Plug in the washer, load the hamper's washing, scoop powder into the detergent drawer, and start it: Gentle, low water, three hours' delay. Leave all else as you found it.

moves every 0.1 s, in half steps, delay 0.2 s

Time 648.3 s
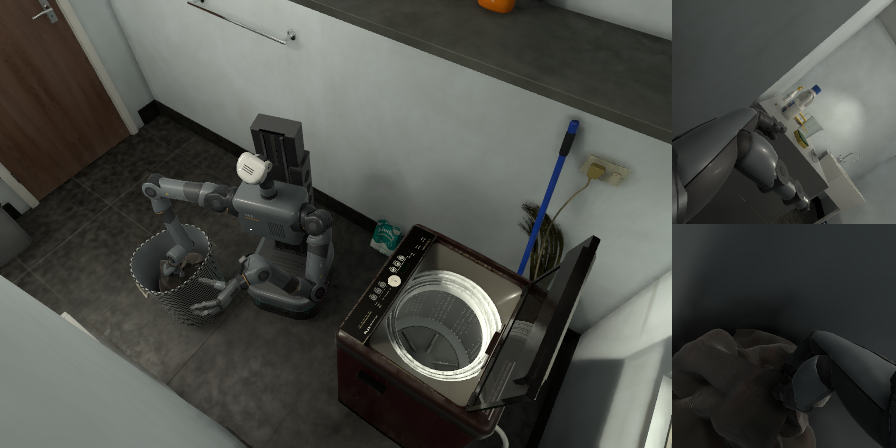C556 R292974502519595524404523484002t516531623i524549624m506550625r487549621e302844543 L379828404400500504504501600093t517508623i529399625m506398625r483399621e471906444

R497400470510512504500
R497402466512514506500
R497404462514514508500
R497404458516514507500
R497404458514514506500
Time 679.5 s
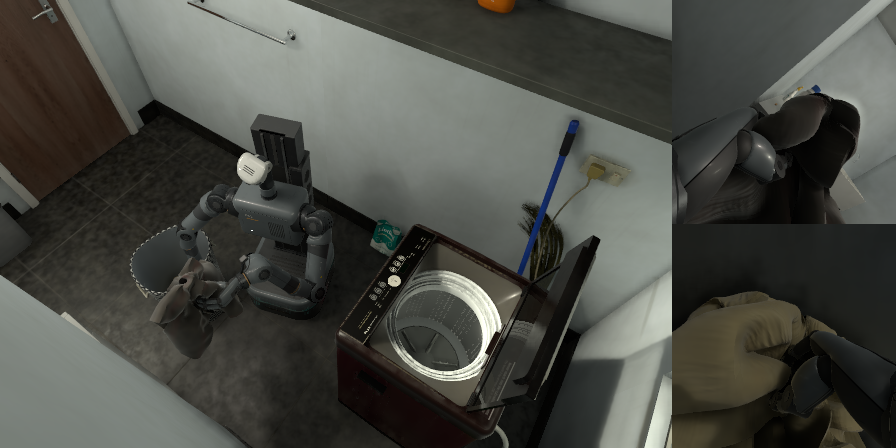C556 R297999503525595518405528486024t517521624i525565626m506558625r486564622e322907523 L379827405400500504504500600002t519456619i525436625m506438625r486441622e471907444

Rt500504499i499491499m500493499r501493499
Ri499491499m500492499r501494500
Ri499492499r500494500
Rt502524494i499488495m500494496r501491499
Rt504540486i498480490m500490493
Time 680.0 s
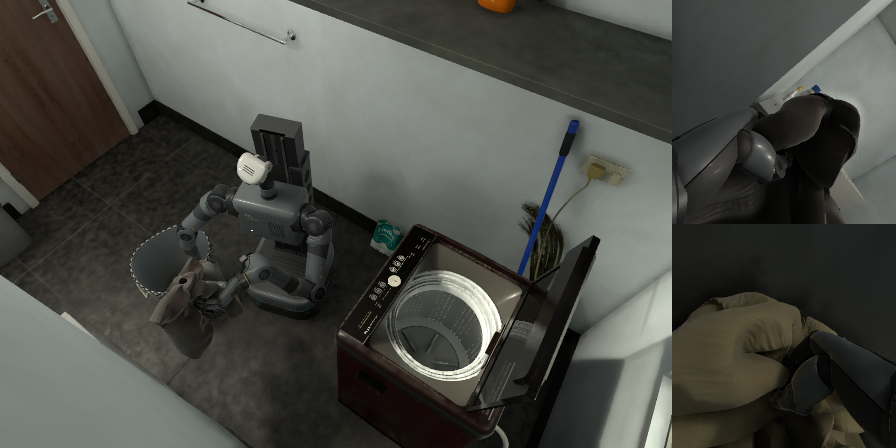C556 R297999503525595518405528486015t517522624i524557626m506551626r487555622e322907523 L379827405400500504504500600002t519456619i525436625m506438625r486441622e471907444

Rt506547477i498476486m500487491
Rt506542479r501492496
Rt506541478i498478488
Rt506541478i498477488m500485492
Rt506542478
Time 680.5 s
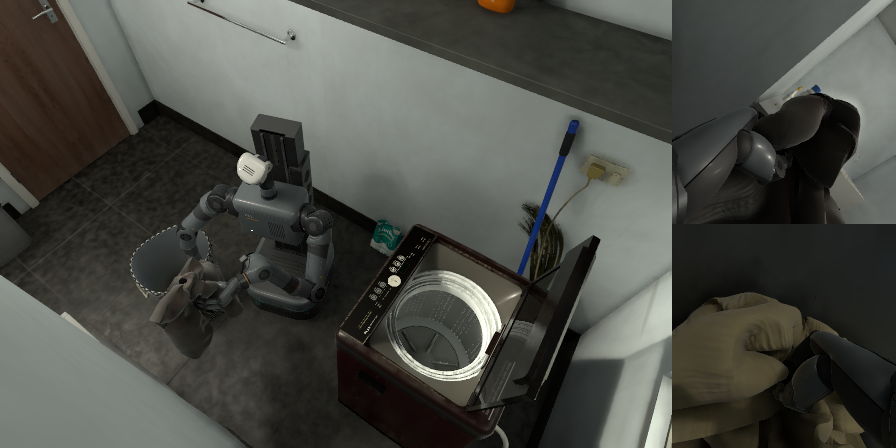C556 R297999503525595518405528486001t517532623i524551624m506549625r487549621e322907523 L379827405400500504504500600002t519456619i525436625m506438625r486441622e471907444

Ri498476487
Rt506543477i498476487
Ri498475487
R502496502
R500478502t506544477
R498456500i498475487e456452501
R492430498e442428504
R492414498i498475486e440414510
